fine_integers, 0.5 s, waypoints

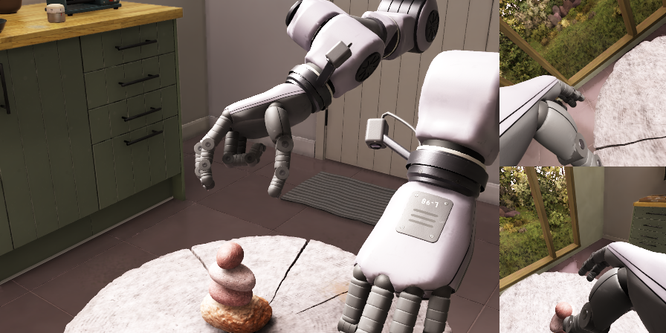R 519 -209 964, 61 24 -76, 45 -89 8, 66, tips 15 6 124, 24 87 125, 5 87 125, -11 40 66, -27 38 59. L 624 28 917, 0 0 -100, -100 0 0, 96, tips 15 12 123, 26 -105 124, 5 -106 125, -16 -106 122, -40 -102 103. Camera 1024 187 1253, -73 -56 -39, -60 80 0
51870,-20918,96417,-27787,-6990,-10553,6598,1487,606,12440,2413,8682,12539,500,8725,12511,-1130,4005,6586,-2712,3793,5919,62354,2843,91722,22222,-22196,-1,9600,1500,1196,12309,2592,-10541,12444,500,-10618,12530,-1612,-10633,12168,-3972,-10201,10319

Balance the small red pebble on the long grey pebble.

50744,-21307,97455,-27788,-7023,-10617,6620,1505,663,12437,2420,8702,12539,500,8788,12506,-1137,4004,6596,-2739,3780,5867,62385,2897,91739,22233,-22197,3,9600,1500,1196,12309,2592,-10541,12444,500,-10618,12530,-1612,-10633,12168,-3972,-10201,10319
